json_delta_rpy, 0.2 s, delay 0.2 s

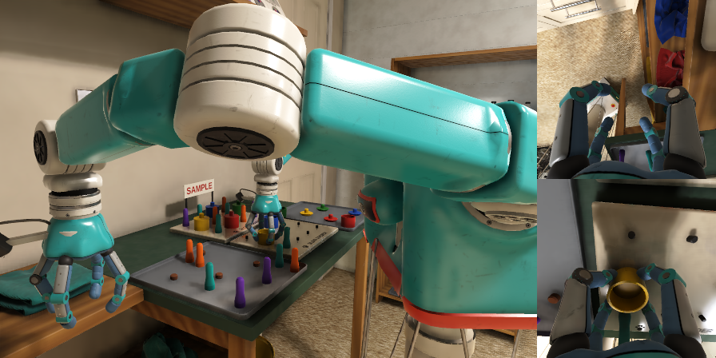R 370 -293 34, 1 0 -100, -92 -38 -1, 40, tips 0 -25 121, 27 0 121, 0 28 121, -26 0 121. L 573 245 113, 1 0 -100, 99 13 1, 60, tips 0 37 123, 37 0 123, 0 -37 123, -37 0 123. Base. Camera 289 676 363, 8 -98 -16, -100 -8 1

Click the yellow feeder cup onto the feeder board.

{"right": {"position": {"x": 0.6, "y": 0.1, "z": 19.3}, "grip": 0.20}, "left": {"position": {"x": 0.4, "y": 0.0, "z": -0.3}, "grip": 0.48}}
